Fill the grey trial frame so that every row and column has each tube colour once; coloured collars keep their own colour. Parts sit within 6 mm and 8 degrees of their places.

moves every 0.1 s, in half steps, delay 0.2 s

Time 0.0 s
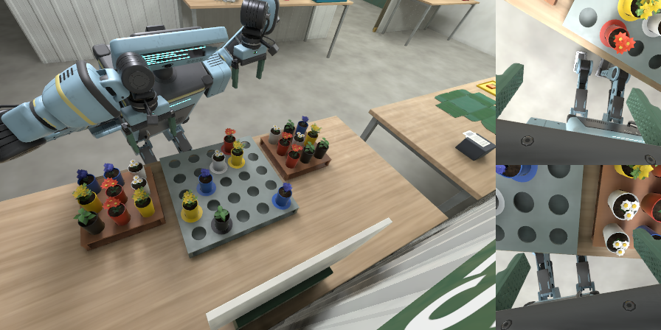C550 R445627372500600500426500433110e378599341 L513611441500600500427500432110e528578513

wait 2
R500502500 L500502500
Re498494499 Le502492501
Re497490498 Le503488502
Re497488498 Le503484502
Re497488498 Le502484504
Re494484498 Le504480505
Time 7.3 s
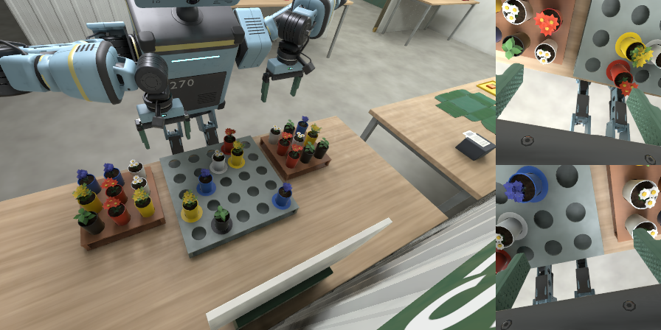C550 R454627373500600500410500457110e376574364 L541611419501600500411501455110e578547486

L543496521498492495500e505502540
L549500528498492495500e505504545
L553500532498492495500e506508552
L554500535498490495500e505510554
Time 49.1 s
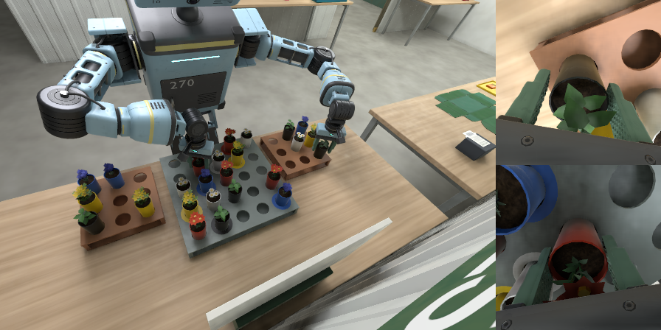C550 R472673387501600501401501515050e403594358 L601673421501600501401501514059e594608497

R500500500 L502500501500500500496
L500498500500500500496
L500500500500500500496
L500500500500500500496e501492498
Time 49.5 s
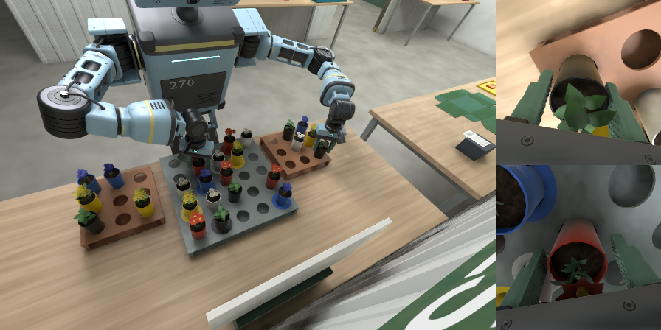C550 R472673387501600501401501515067e403594358 L601674421500600501401500514053e594608497

hold
L500500500500500500496
hold
hold
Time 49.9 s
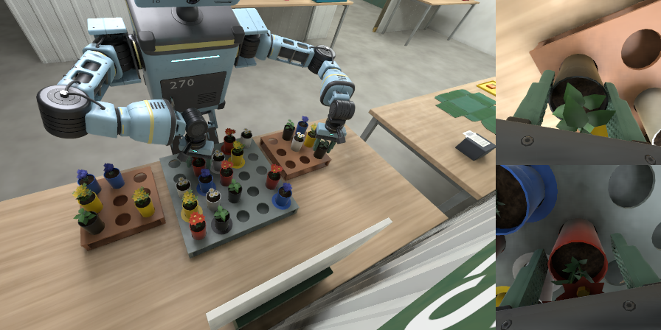C550 R472673387501600501401501515067e403594358 L601673421500600501401500514050e594607497

R500470500 L500476500
R500440500e496460503 L500450500
R500416500e491446505 L500426500
R497408501e486448506 L496420500
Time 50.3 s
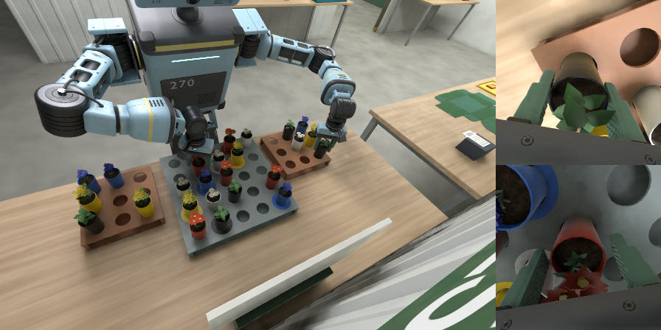C550 R472668387501600501401501515067e403592358 L601670421500600501401500514050e594607497

R486428497 L483430494
R469462491 L463454484
R445480485 L433470472
R427484480 L412476462
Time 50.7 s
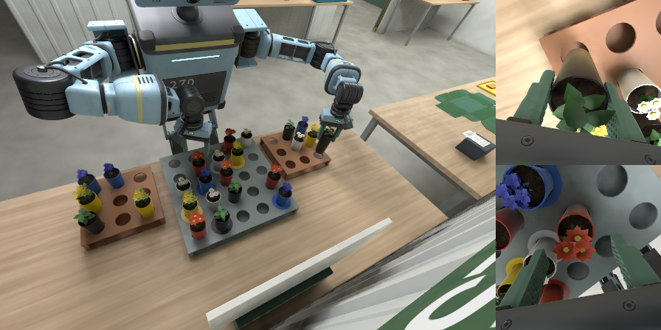C550 R470652386501600500401501515067e399582359 L599655420500600501401500514050e595602497

R417488480 L402484459
R415492479e406500519 L400488458e494500439
R415496479e406502525 L400492458502500501500e490500433
R415498479501500503500e405510532 L402496459e486504429
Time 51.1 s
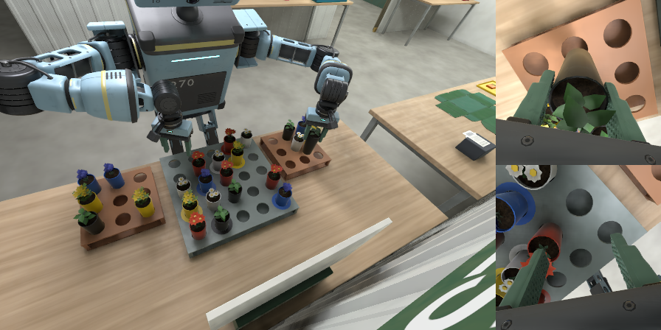C550 R454649382501600500401501515067e382581361 L579651412501600501401500514050e594603489

R415498479e406514539 L400498458e480506426
R415500479e407518546 L400500458e477506424
R413502478e408522553 L400502458
R412504480e411526559 L402504459
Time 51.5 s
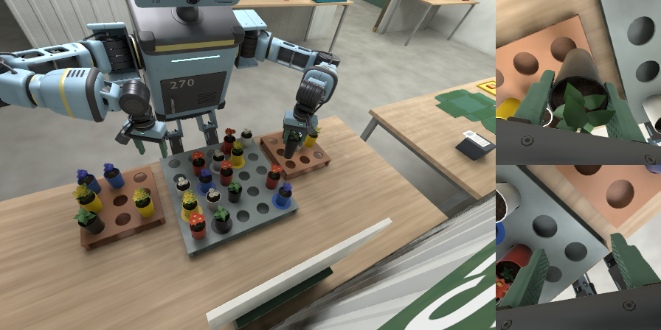C550 R435648377501600501401501515067e360583368 L557650403500600502401500514050e591603473

R417506480 L402506459
R419510479 L402510459
R423512480 L404516460
R430516484 L411524464
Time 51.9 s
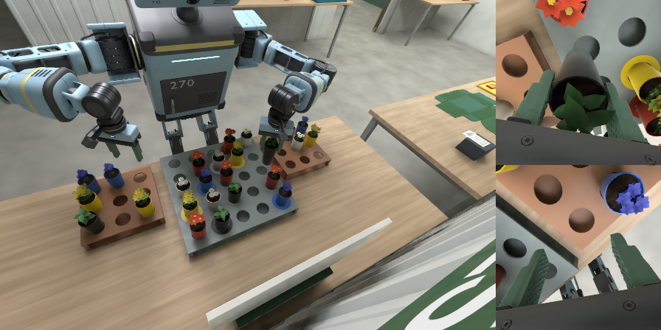C550 R416649372501600501401500515067e341589381 L535651393501600502401500514050e584605455

R446524487 L433534472
R464528492 L458538482
R484516497 L482524491
R496504498 L496508498
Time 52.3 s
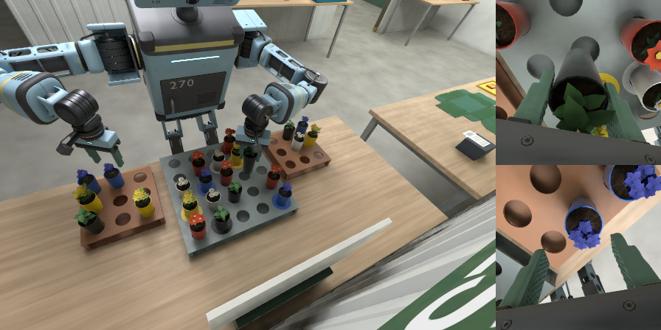C550 R402654368500600501401500515067e329595394 L518657386501600502401501514050e572609441

hold
hold
R499522497500500500496 L500510500e500498500
R498546495 L499526497
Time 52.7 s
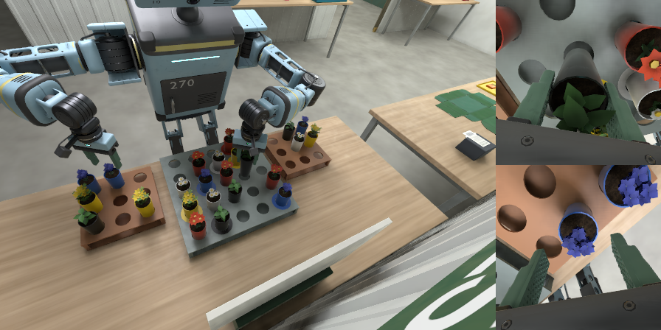C550 R401655368500600501401500515067e328596396 L517660386500600501401500514050e571611439

R499560497500500500496 L499542497
R500564500 L500550500
R500556500 L500546500
R500538500 L500534500
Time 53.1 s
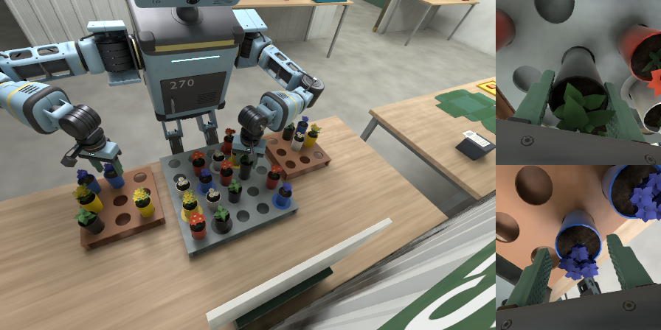C550 R401665367500600501401500515059e329597395 L517667385501600501401500514050e570613440

R500520500 L500518500
hold
hold
R500498500500500500496 L499500502500500500517
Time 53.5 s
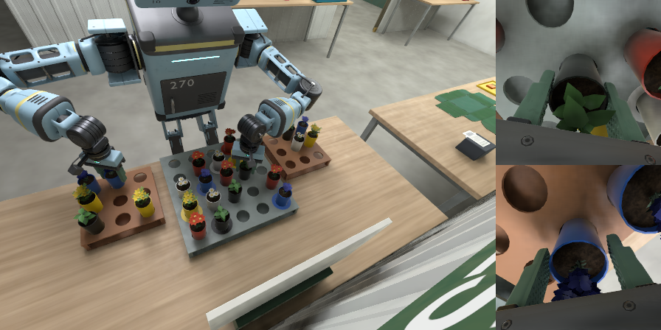C550 R401673367500600501401500515059e330598393 L517673385501600501401500514050e570617440

hold
R500500500500500500496
hold
R500500500500500500496
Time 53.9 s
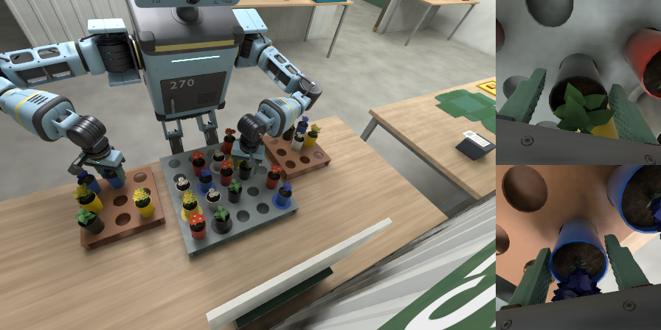C550 R401673367500600501401500515051e330598393 L517673385500600501401500514067e570617440

hold
R500500500500500500496
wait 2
R500476500 L500472500
R500450500 L500440500
